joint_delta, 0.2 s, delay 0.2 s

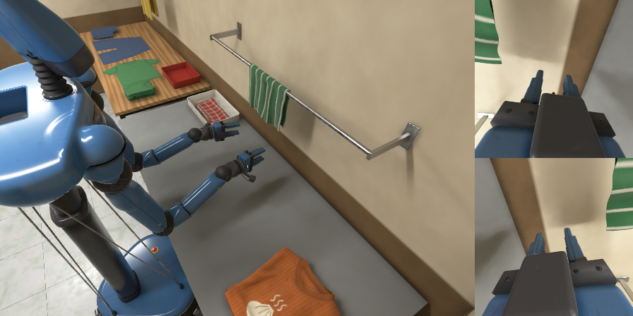R joints -10 8 102 0 -25 -90, 692 -109 238, 98 17 -9, 9 2 100, 42. L joints -9 8 102 0 -25 -90, 691 121 238, 98 -15 -10, -10 1 -100, 42. Torso joints 677. Base. Camera 132 -875 1133, 35 62 -70, 87 -50 -1

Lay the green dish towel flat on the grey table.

R506499450534676468500 L496503441470686530500 B500500500
